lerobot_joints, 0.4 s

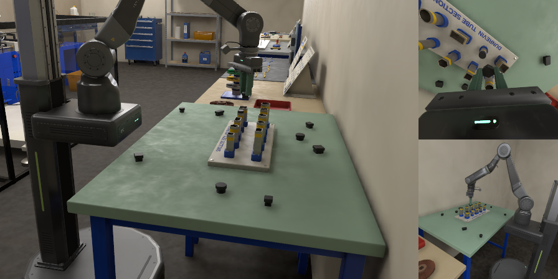R joints -19 39 85 1 56 -21, 559 102 157, 0 1 -100, -63 78 1, 26. Torso joints 497. Base. Camera 664 -1194 431, -16 93 -33, 98 18 3
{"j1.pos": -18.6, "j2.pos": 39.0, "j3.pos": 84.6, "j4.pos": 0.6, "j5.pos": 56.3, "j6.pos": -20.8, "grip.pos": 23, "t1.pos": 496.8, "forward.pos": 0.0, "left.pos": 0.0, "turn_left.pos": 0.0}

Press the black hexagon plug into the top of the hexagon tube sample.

{"j1.pos": -8.7, "j2.pos": 43.6, "j3.pos": 76.7, "j4.pos": -0.1, "j5.pos": 59.5, "j6.pos": -22.6, "grip.pos": 0, "t1.pos": 496.8, "forward.pos": 0.0, "left.pos": -0.1, "turn_left.pos": 0.0}
